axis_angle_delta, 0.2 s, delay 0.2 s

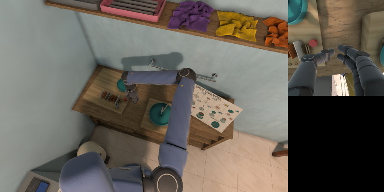R 757 -114 118, -3 -4 -100, -57 -82 5, 6, tips 0 -15 176, 15 14 178, -15 14 178. Base. Camera 108 -148 1371, 48 -5 -88, -11 -99 0

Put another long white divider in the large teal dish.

position: 3.9 10.2 -1.2; rotation: 0.18 -0.18 0.97 3.5; gripper: 0.6; thumb: 0.0 0.0 0.1; index: 0.0 0.0 0.0; middle: 0.0 0.1 0.0
base: 0.0 0.0 0.0
